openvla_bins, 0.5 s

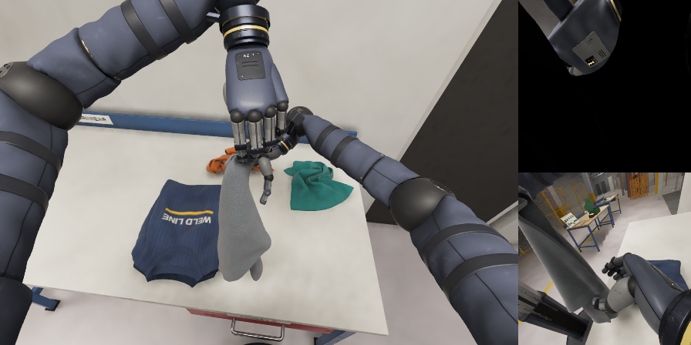R -25 57 550, -10 99 -11, -99 -9 3, 56, tips 15 13 124, 21 83 125, 4 85 125, -13 83 122, -26 83 111. L -21 -37 366, 1 69 72, -17 -71 69, 0, tips 22 -44 122, 21 -61 127, 4 -52 124, -12 -50 122, -27 -53 110. Base. Head 6 49. Camera 1604, 0 -66 -75

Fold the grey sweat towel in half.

127 144 118 128 128 128 135 128 128 128 128 125 128 128 124 128 128 127 128 128 126 128 128 128 128 128 128 128 0 128 128 128 128 128 128 128 128 128 128 128 128 128 128 128 128 128 128 128 128
